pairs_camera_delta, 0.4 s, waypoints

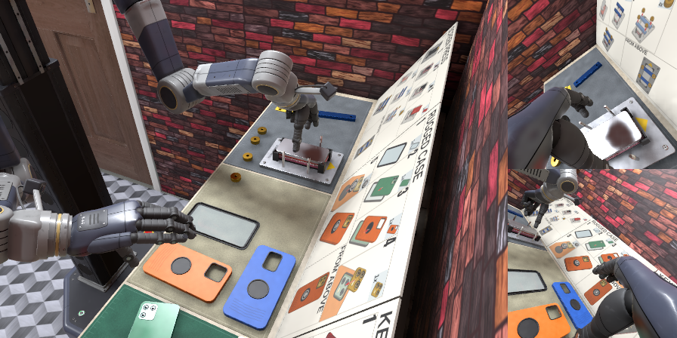R -153 118 621, 54 52 66, 79 -58 -18, 96, tips 15 -12 123, 21 106 124, 4 106 125, -13 107 122, -28 104 102. L 123 -85 922, 12 78 62, -45 60 -66, 90, tips 15 10 124, 22 -103 125, 6 -88 125, -10 -40 66, -21 -39 60. Base. Camera 635, -3 -75 -66

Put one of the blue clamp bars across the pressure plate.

R: position x=+0 y=+0 z=+0 | L: position x=+1 y=-3 z=+0 rotation rx=-0.1 ry=+0.3 rz=-0.7 grip=+6 thumb thumb_x=+0 thumb_y=-1 thumb_z=+0 index index_x=+1 index_y=+1 index_z=+0 middle middle_x=+0 middle_y=-11 middle_z=+0 ring ring_x=+0 ring_y=+0 ring_z=+0 little little_x=+0 little_y=+0 little_z=+0 | base forward=+0 left=+0 turn_left=+0.0
